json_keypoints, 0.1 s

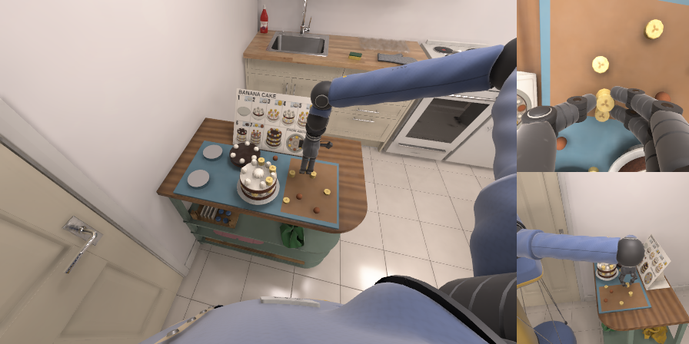R 709 -317 912, 1 -1 -100, -96 29 -1, 18, tips 0 -20 176, 15 20 177, -15 22 178. Base. Head -8 51. Camera 133 -18 1634, 62 -8 -78, -14 -99 0
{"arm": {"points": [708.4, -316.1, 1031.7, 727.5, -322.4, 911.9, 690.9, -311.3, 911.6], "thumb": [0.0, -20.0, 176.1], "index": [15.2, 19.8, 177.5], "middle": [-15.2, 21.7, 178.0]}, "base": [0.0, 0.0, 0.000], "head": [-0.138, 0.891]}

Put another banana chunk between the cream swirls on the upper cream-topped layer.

{"arm": {"points": [701.8, -299.2, 1077.2, 712.7, -303.1, 957.2, 690.3, -296.1, 957.3], "thumb": [0.0, -12.9, 173.6], "index": [15.2, 13.8, 175.4], "middle": [-15.2, 14.4, 176.0]}}
